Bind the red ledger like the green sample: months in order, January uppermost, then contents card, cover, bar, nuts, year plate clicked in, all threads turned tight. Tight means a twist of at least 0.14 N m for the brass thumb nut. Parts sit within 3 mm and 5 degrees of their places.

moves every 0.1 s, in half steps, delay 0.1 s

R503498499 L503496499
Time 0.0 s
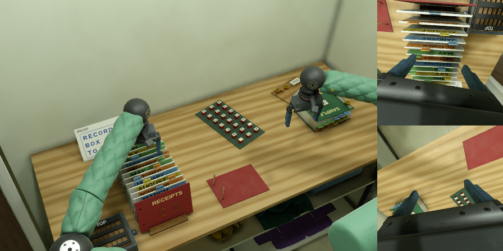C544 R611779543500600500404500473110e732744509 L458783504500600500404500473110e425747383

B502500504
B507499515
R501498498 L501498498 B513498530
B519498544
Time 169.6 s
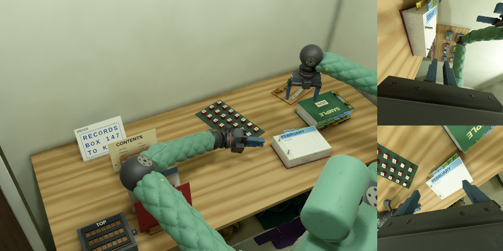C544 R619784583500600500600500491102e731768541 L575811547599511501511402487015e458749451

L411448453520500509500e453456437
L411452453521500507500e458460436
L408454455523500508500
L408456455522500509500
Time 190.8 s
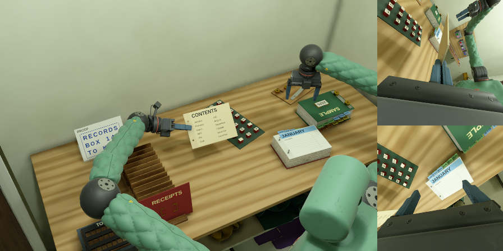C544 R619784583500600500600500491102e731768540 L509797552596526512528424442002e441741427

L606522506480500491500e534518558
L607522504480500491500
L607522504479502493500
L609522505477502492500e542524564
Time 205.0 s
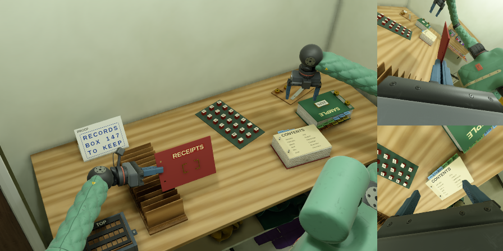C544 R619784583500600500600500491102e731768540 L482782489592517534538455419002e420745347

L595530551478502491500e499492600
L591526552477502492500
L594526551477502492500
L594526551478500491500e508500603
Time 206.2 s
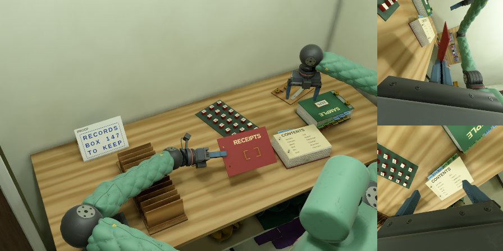C544 R619784583500600500600500491102e731768541 L542802524596514523524415452002e430746409

L593526553477500492500e548526607
L594524551478500491500e551530604
L595526553478500491500
L595526551478500491500
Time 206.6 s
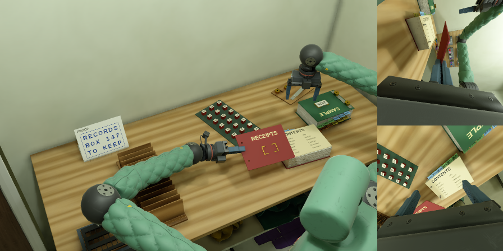C544 R619784583500600500600500491102e731768541 L562808535597512520518407468002e440751430

L591526552478500491500
L589526551478500491500e567534592
L593526553478500491500
L593524553478500491500
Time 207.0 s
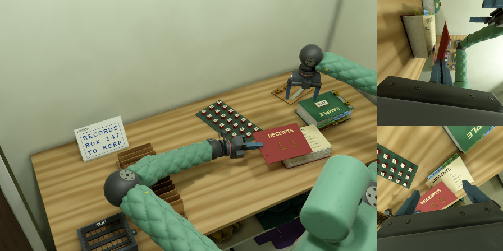C544 R619784583500600500600500491102e731768541 L582815547598509518512402484002e454757448

L592524550478500491500e578536581
L580522543482500492500e574532571
L563516536485500494500e564532558
L546510526489500495500e551526543
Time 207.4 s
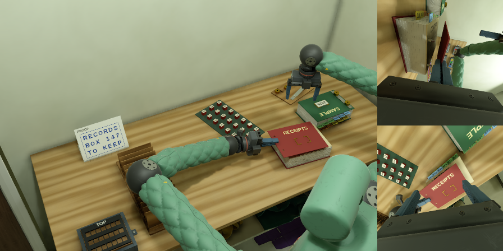C544 R619784583500600500600500491102e731768541 L599820557599506516506400498002e468764462

L531504515493500497500e539518532
L517502507496500498500e524514519
L509500504498500499500e518514514
hold
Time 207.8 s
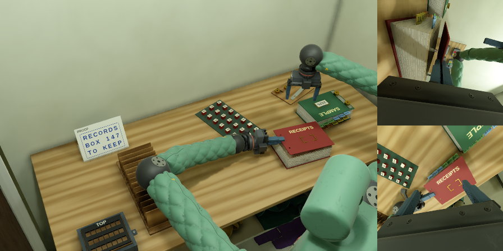C544 R619784583500600500600500491102e731768541 L604822560599506516505400502002e472765466

hold
hold
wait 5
L500508496
L500518496
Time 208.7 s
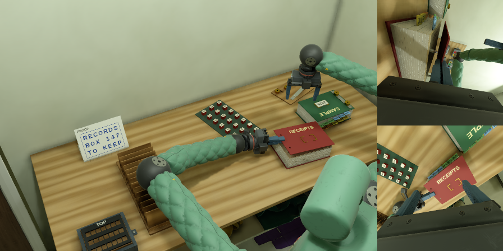C544 R619784583500600500600500491102e731768541 L604822560599506516505400502002e472766466

L499516497
L501506498
hold
L502498496
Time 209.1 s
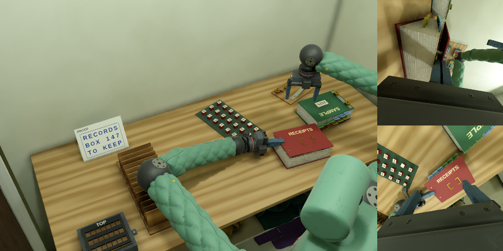C544 R619784583500600500600500491102e731768541 L604825560599506516505400502002e472768466

hold
hold
L501496498500500500510
L501496498500500500506
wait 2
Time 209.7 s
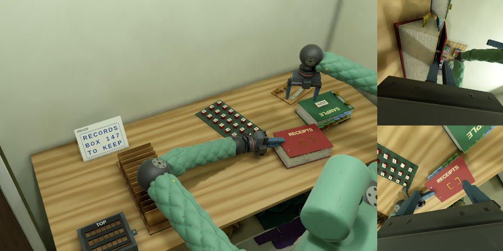C544 R619784583500600500600500491102e731768541 L604824560599505516505400502012e472768466

hold
hold
hold
hold
L484498491
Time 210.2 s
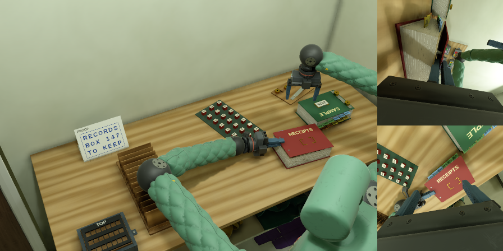C544 R619784583500600500600500491102e731768541 L604825560599506516505400502007e472768466

L469498485
L467498486502500496500
L474498489502500494500
L486496492502500494500
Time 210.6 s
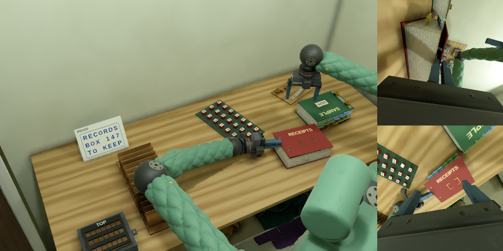C544 R619784583500600500600500491102e731768541 L599825558599504516504400502007e468770463

L495494496502500494500
L500496496501500494500
hold
hold
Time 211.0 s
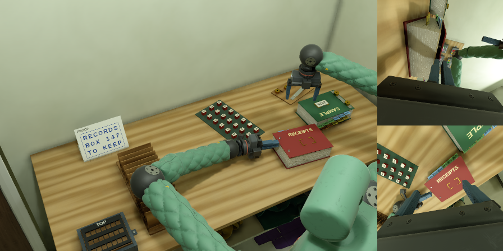C544 R619784583500600500600500491102e731768541 L598825558599500516500400501007e467773462

hold
hold
L503496499e511500509
L506496501e513500510
L507496499e513504510
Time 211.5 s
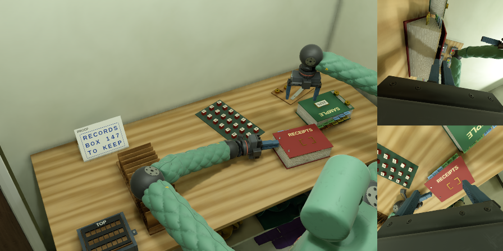C544 R619784583500600500600500491102e731768541 L598825558599500516500400501007e467772462

L507496499e511506509
Le511506509
L501498498
hold
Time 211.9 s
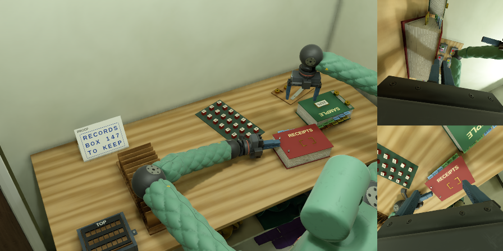C544 R619784583500600500600500491102e731768541 L599825558599500516500400501007e468772463

hold
hold
R506508516502504501460 L482494490
R512520538502508501460 L465492485
R520534561504514502460 L450486481
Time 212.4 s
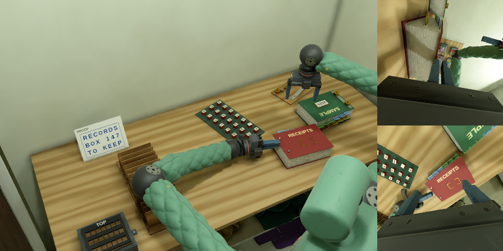C544 R620785586499600500599501489102e731769540 L596825557599500516500400501007e465772461

R524544577506518502460 L443478476e472482475
R530548589506522502460 L442476478e471478472
R531546591506522502500 L454480480e480484481
R530544593507522505500 L467486486e489488489
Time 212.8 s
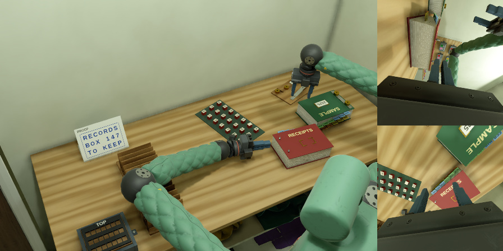C544 R625795603498600503597503475037e732770540 L585821553599500516500400501007e458767454

R529540595507522505500 L478490491e497494497
R533540597507524505500 L488492493e500502500
R530536598507524505500 L493494495e503506503
R531536596506522502500 Le508502508
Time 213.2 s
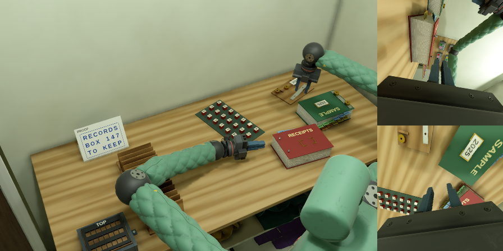C544 R632804624495600507591507460033e731770541 L581820552599500516500400501007e456765452

R529538595505522504500
R530544593507522505500 L499496497
R530550589507522505500e466492525
R525560580505520504500e463490526 L500496496
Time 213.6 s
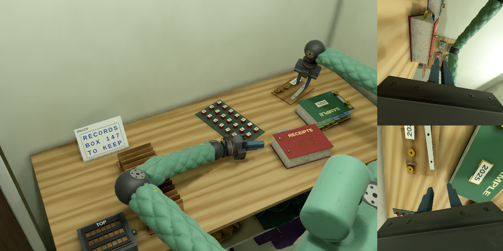C544 R638814644494599511584511446033e726770545 L580820552599500516500400501007e456765452

R523566575505518504500
R518564560505514504500
R512554542504510502500
R510538528504508502500
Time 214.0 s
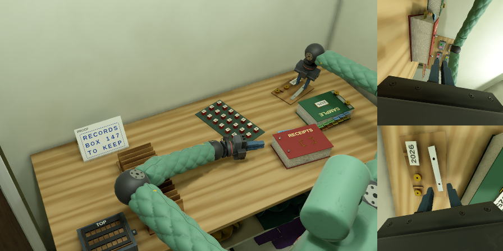C544 R642828659492599513576514437033e721769549 L580820552599500516500400501007e456765452

R506522518
R503510508502502501500
R501504503502502501500
R500500500
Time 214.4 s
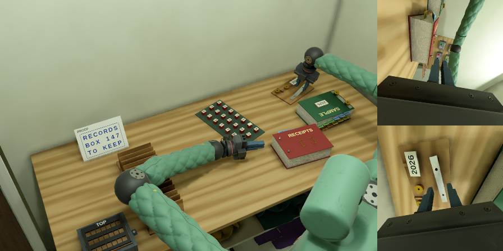C544 R644834663492599515574516435033e720770550 L580819552599500516500400501007e456765452

hold
R499496497500500500500
hold
hold
R499496497495500496500
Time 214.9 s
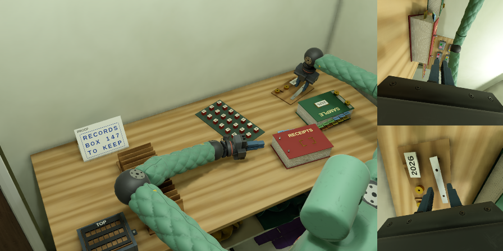C544 R644834663492599515574516434033e720770550 L580820552599500516500400501007e456765452

R498498499491500490500
R494500499486500483500
R493502501482500477500
R493500501483500480500
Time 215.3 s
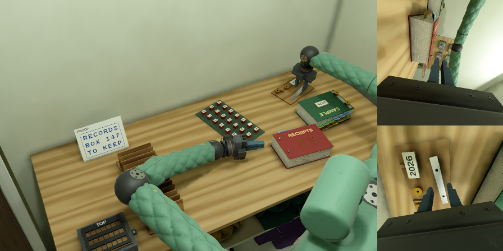C544 R643835664503600505575501434033e712768555 L580820552599500516500400501007e456765452

R496504498486500483500
R502514496489500489500
R503522497496500494500
R503522497
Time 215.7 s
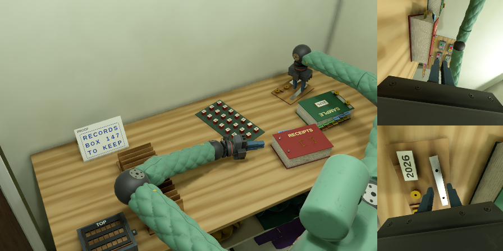C544 R643839664512599497574490434033e705768559 L581819552599500516500400501007e456765452

R503516497
R502508496
R502502496
R500498496
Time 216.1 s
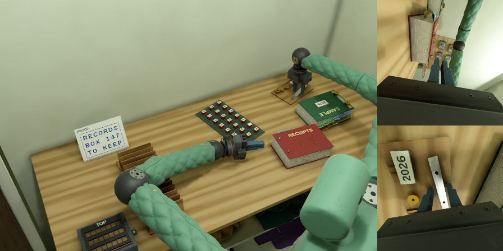C544 R643842664512599498574490434033e705769559 L580819552599500516500400501007e456765452

hold
R499496497
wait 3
R502496496500500500468
hold
hold
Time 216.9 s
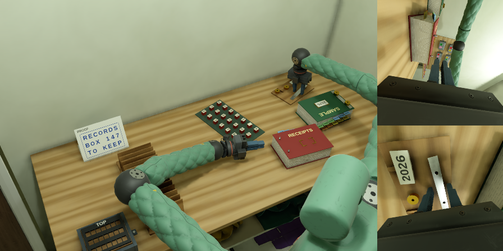C544 R643842664512599498574490434031e705769559 L580820552599500516500400501007e456765452

R499494497
hold
hold
R500484496
R500464496
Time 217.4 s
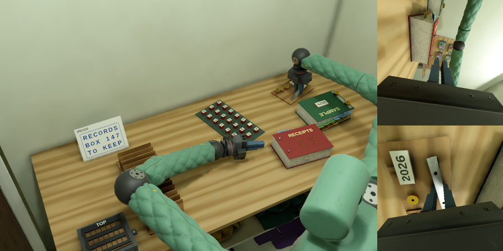C544 R643842664512599498574490434017e705769559 L580820552599500516500400501007e456765452

R497448486500496500500
R491440470500490500500e500488500
R484434452500482500500e512486492
R477426436499474502500e521488487
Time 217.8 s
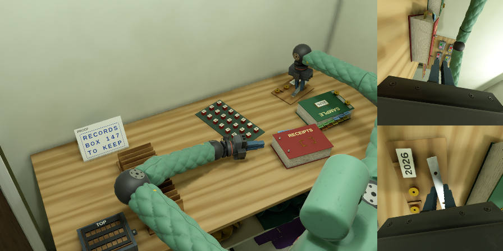C544 R642832660512599498578490438017e710766556 L580819552599500516500400501007e456765452

R472426423498470504500
R470434413498466504500
R467450403499462502500
R465466398498460504500
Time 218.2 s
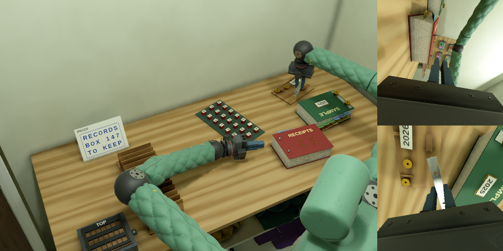C544 R636818644510599501590492457017e719766550 L580819551599500516500400501007e456765452

R460480394498458504500
R462494395497458503500
R462504395497458503500
R461510392497458503500
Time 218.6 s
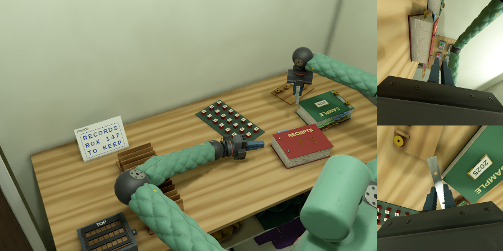C544 R628815623507600504599493486017e726769545 L580819552599500516500400501007e456765452

R461510392497458503500
R460510394497458503500
R461512392497458503500
R462512395495460502500
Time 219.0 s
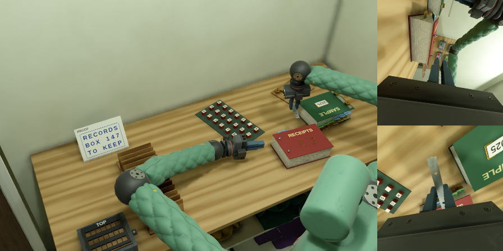C544 R620818601505600504598495517017e730771541 L580819552599500516500400501007e456765452

R462508395495458502500
R461506392495458502500
R465504394497460503500
R464500396497460503500
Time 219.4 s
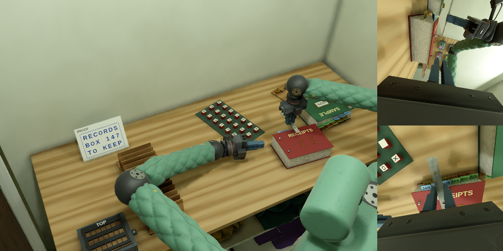C544 R612820579502600502589497545017e731771541 L580820552599500516500400501007e456765452

R466498405495462502500
R473498425496470500500
R481498446497480501500
R487496464497486501500
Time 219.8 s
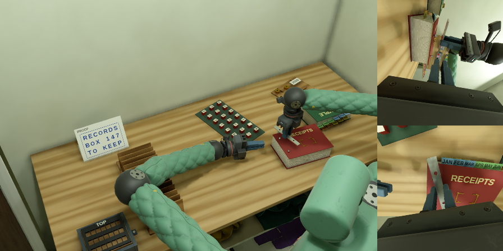C544 R606821561501600501575499566017e729771542 L580819552599500516500400501007e456765452

R493496475e491492507
R497496486500496500500
R499496493
hold
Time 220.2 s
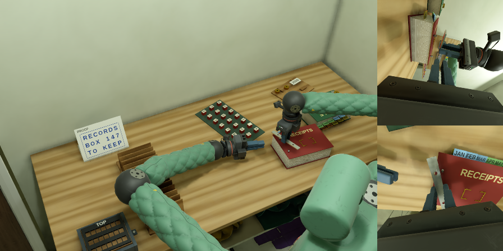C544 R604821557501600500572500570017e729770543 L580819552599500516500400501007e456765452

hold
hold
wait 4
R499498497500506500500
R500500496500514500500
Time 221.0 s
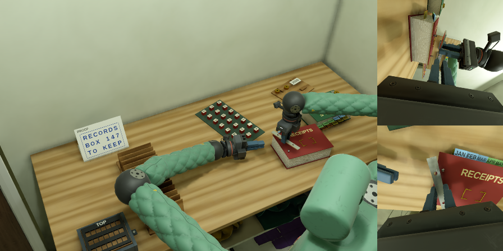C544 R604821557501600500573500569017e729770543 L580820552599500516500400501007e456765452

R500502496498518499500
R499502497498520499500
R499502497498522499500
R500502496500522500500
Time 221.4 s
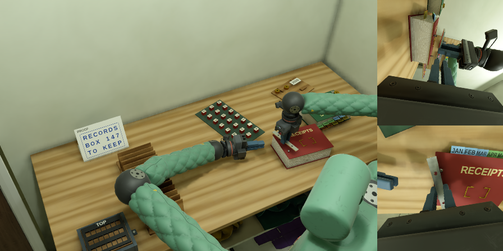C544 R604822557501600499582500557017e728770543 L580820552599500516500400501007e456765452

R500502496500522500500
R499502497500522500500
R499502497498522499500
R499502497498520499500
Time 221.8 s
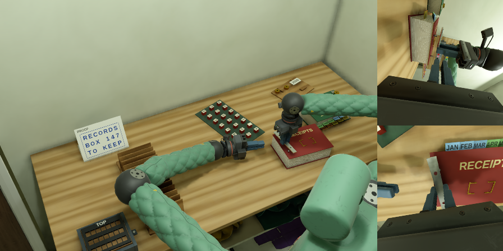C544 R604823557501600498590500543017e728770543 L580819552599500516500400501007e456765452

R501502498500518500500
R502502496500516500500
R500506496500510500500
R499510497
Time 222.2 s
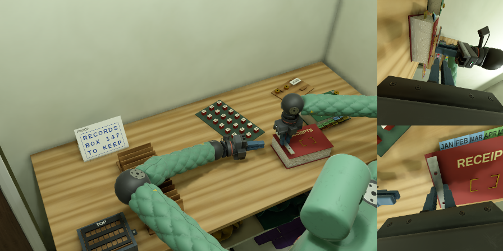C544 R604825557501600497594500533017e729771543 L580819552599500516500400501007e456765452

R499514497
R499514497500500500500
hold
R502500496
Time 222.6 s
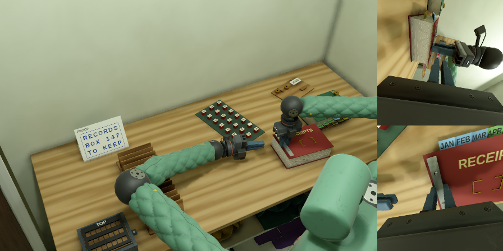C544 R604827557501600497594500533017e728771543 L580819552599500516500400501007e456765452

hold
hold
R499498497
hold
hold
R499502497
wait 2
R499500497
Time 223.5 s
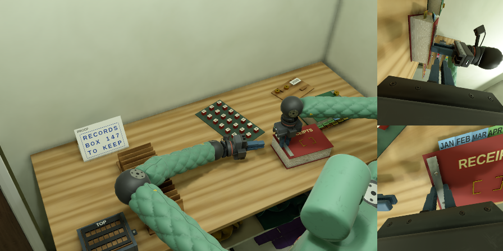C544 R604828557501600497594500533017e728771543 L580819552599500516500400501007e456765452

R499498497500500500510
hold
hold
hold
R501496498500500500511
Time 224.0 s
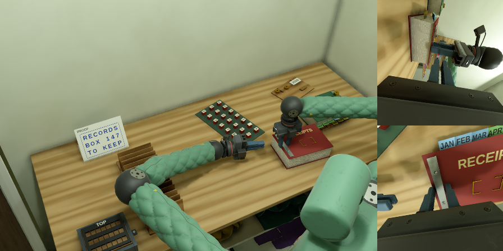C544 R604828557501600497594500533027e728771543 L580820552599500516500400501007e456765452

R501484498
R501472503500498500500
R502466520500490500500
R505470544500480500500
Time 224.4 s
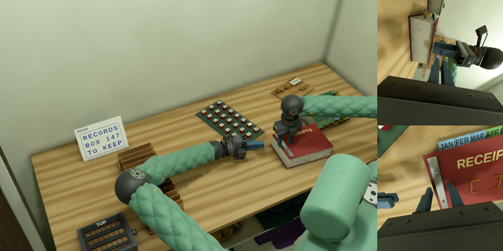C544 R604824558501600497594500534038e728771543 L580820552599500516500400501007e456765452

R506478572500466500500
R509486595502456501500
R512494605502452501500
R512500609502450501500
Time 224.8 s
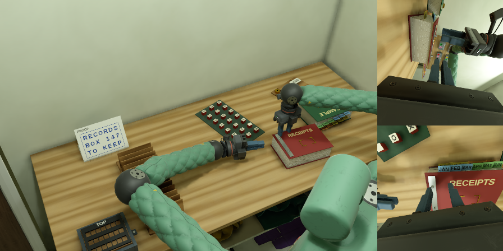C544 R606821575501600497582501557038e727770544 L580820552599500516500400501007e456765452

R511508611502450501500
R512512609502450501500e469494522
R511512607502450501500e466492523
R509512611504450502500e460492528
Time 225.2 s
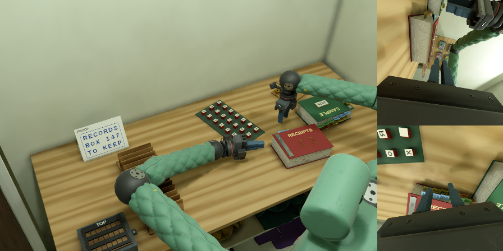C544 R609823599501600498556501583038e722769548 L580819552599500516500400501007e456764452

R510516609504452502500
R511516611502450501500
R511516607502450501500
R510516609504450502500
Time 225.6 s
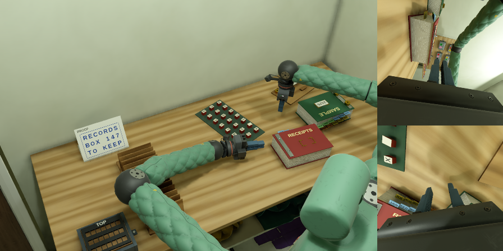C544 R611827622501600498523501597038e715769553 L580819552599500516500400501007e456765452

R510516609504450502500
R511514607502452501500
R512514609502450501500e424498541
R510514604502452501500
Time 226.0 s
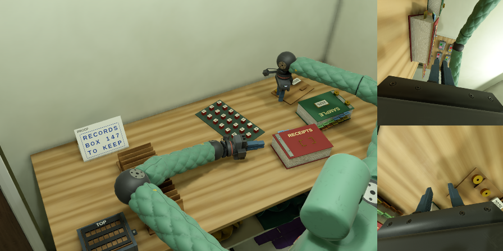C544 R613831646500600499487501599038e704768559 L580820552599500516500400501007e456765452

R507510586503460499500
R506506568503468499500
R505502545502478501500
R503500528502488501500
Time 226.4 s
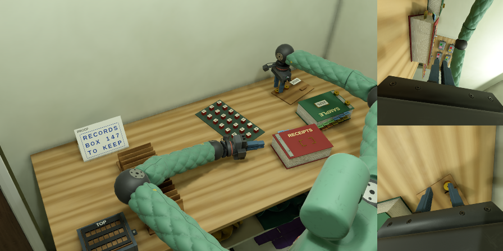C544 R615834663500600499460501592038e694769564 L580820552599500516500400501007e456764452

R501498513502494501500
R499498506503496499500
hold
hold
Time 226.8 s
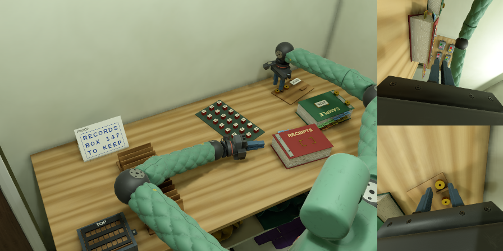C544 R615835667500600500456500590038e692769565 L580819552599500516500400501007e456764452

hold
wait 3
R501512494
R503528493500502500500
R502532494
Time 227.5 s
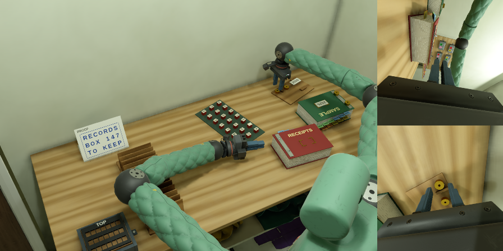C544 R615837666500600500456500590038e693770565 L580819552599500516500400501007e456765452

R502524496
R499512497
R499504497
hold
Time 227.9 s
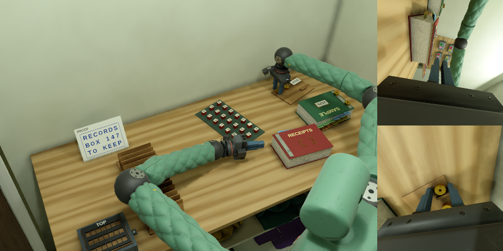C544 R616842666500600500457500590038e692771565 L580820552599500516500400501007e456764452

hold
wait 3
R500496496500500500462
hold
hold
